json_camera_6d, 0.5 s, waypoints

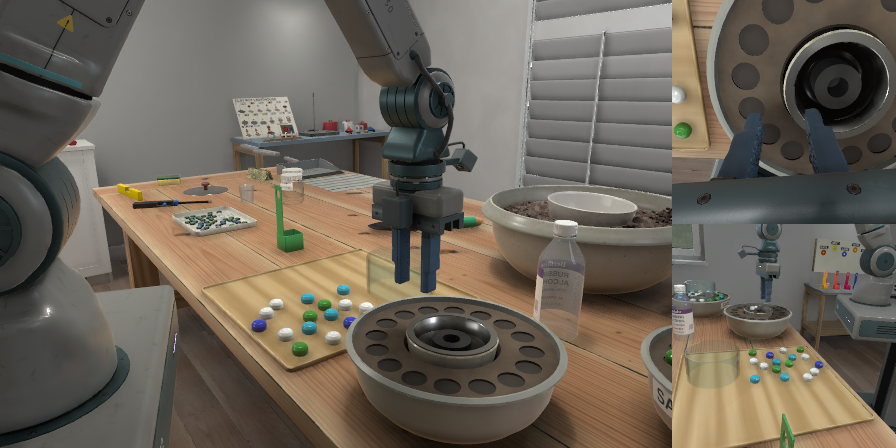R 102 69 645, 3 96 27, 65 18 -74, 33. Camera 398, -2 -96 -27
{"arm": {"position": [0.102, 0.069, 0.645], "rotation": [0.760, -0.197, 0.619, 0.649, 0.185, -0.738], "gripper": 0.033}}

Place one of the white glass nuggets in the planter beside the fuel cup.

{"arm": {"position": [0.021, 0.078, 0.733], "rotation": [0.385, -0.258, 0.886, 0.922, 0.077, -0.379], "gripper": 0.033}}
